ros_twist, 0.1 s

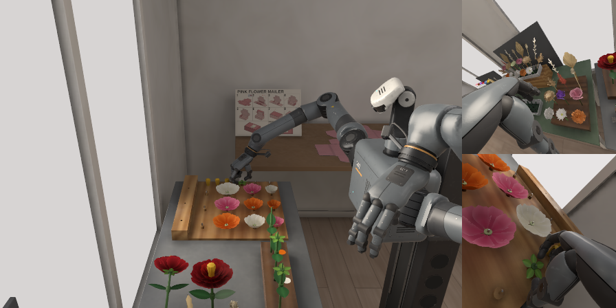R 497 -527 23, 0 -1 -100, 91 41 0, 21, tips 17 20 107, 26 73 109, 6 44 75, -13 40 66. L 300 478 472, 1 0 -100, -82 -58 -1, 96, tips 17 13 122, 29 -106 123, 6 -107 125, -18 -107 121. Base. Camera 594 1067 910, -3 -91 -42, -100 4 -1

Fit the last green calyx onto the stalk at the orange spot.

right_twist: {linear: {x: 0.001, y: -0.002, z: -0.005}, angular: {x: 0.00, y: 0.00, z: 0.00}}
right_gripper: {position: 0.017}
right_thumb: {thumb_x: 0.000, thumb_y: 0.000, thumb_z: 0.000}
right_index: {index_x: -0.002, index_y: -0.020, index_z: 0.000}
right_middle: {middle_x: 0.000, middle_y: 0.000, middle_z: 0.000}
right_ring: {ring_x: 0.000, ring_y: 0.000, ring_z: 0.000}
left_twist: {linear: {x: 0.000, y: 0.000, z: 0.000}, angular: {x: 0.00, y: 0.00, z: 0.00}}
left_gripper: {position: 0.096}
left_thumb: {thumb_x: 0.000, thumb_y: 0.000, thumb_z: 0.000}
left_index: {index_x: 0.000, index_y: 0.000, index_z: 0.000}
left_middle: {middle_x: 0.000, middle_y: 0.000, middle_z: 0.000}
left_ring: {ring_x: 0.000, ring_y: 0.000, ring_z: 0.000}
cmd_vel: {linear: {x: 0.000, y: 0.000}, angular: {z: 0.00}}
